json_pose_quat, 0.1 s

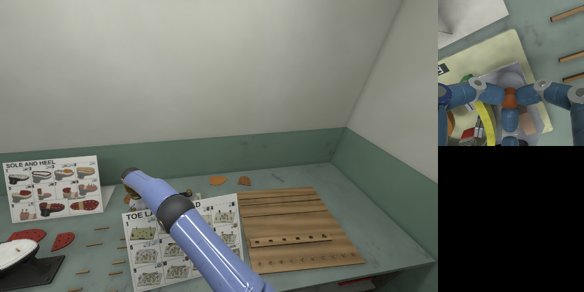R 573 388 78, -1 0 -100, 77 63 -1, 13, tips 0 -16 132, 12 7 131, -13 6 132. Base. Camera 28 137 806, 82 -14 -56, -16 -99 0
{"arm": {"position": [0.573, 0.388, 0.078], "rotation": [0.004, -0.427, -0.904, 0.001], "gripper": 0.013, "thumb": [0.000, -0.016, 0.132], "index": [0.012, 0.007, 0.131], "middle": [-0.013, 0.006, 0.132]}, "base": [0.000, 0.000, 0.000]}

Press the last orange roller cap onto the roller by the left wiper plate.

{"arm": {"position": [0.573, 0.388, 0.073], "gripper": 0.000, "thumb": [0.000, -0.010, 0.129], "index": [0.005, 0.001, 0.126], "middle": [-0.006, 0.002, 0.127]}}
